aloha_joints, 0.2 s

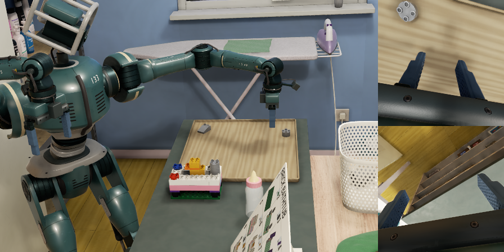R joints -31 139 51 93 130 -94 18, 433 -250 326, 1 0 -100, -35 94 -1, 110. L joints 103 81 -105 69 -87 90 30, 401 616 98, -1 -2 -100, 69 -73 1, 49. Torso joints 368. Base. Camera 1776 -778 945, -74 54 -40, 62 78 -7
[1.805, 1.422, -1.834, 1.202, -1.513, 1.565, 0.530, 0.45, -0.548, 2.422, 0.882, 1.628, 2.269, -1.633, 0.311, 1.00, 0.368, 0.000, 0.000, 0.000]

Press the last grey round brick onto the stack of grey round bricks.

[1.790, 1.369, -1.895, 0.948, -1.466, 1.517, 0.323, 0.45, -0.551, 2.421, 0.881, 1.631, 2.267, -1.630, 0.312, 1.00, 0.369, 0.000, 0.000, 0.000]
